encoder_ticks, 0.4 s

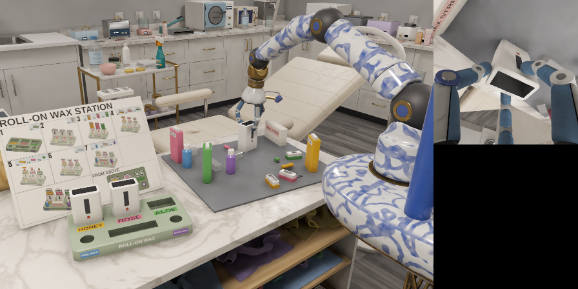R joints 5 57 1 65 1 53 -104, 679 -43 108, 10 2 -100, -15 99 0, 49, tips 0 -31 147, 28 16 147, -29 17 147. Torso joints 584. Base. Camera -364 899 622, 73 -55 -39, -60 -80 1
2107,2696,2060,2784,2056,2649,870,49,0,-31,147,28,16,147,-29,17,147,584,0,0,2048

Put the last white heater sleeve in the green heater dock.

2107,2686,2061,2784,2056,2660,870,30,0,-15,141,8,5,138,-7,4,138,585,0,0,2048
